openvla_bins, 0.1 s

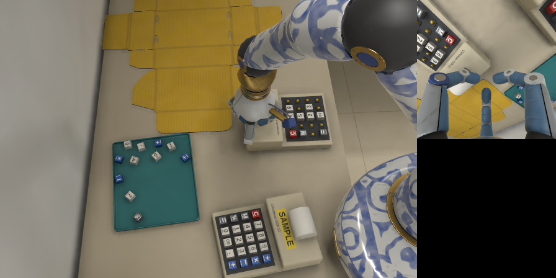R 101 -28 991, 5 48 88, -95 29 -11, 25, tips 0 -21 132, 18 11 132, -18 10 132. Base. Camera 974, -4 -47 -88

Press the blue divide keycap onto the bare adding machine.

110 134 132 128 124 121 45 128 128 128 128 128 128 128 128 128 128 128 128
